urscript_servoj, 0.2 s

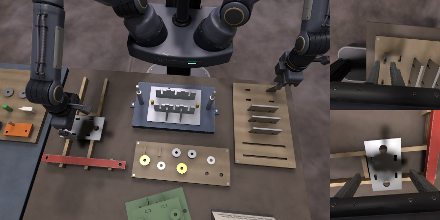R joints 7 34 -7 84 -18 59 -94, 517 -334 69, 0 0 -100, 100 0 0, 108. L joints 74 6 46 124 -31 46 81, 295 383 64, 0 0 -100, 100 0 0, 22. Torso joints 484. Base. Camera 765 11 801, -40 -5 -91, -10 100 -2
servoj([0.1244, 0.5944, -0.1151, 1.4621, -0.3199, 1.0325, -1.6355]) # right
rq_move(5) # right
servoj([1.2962, 0.0976, 0.7987, 2.1564, -0.5323, 0.8098, 1.4196]) # left
rq_move(204) # left
set_torso([0.484])
set_base([0.000, 0.000, 0.0000])

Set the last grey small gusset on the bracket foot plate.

servoj([0.1240, 0.5934, -0.1150, 1.4616, -0.3198, 1.0341, -1.6355]) # right
servoj([1.3265, 0.1716, 0.8434, 2.1710, -0.6409, 0.7828, 1.5189]) # left
set_base([0.000, 0.000, 0.0002])
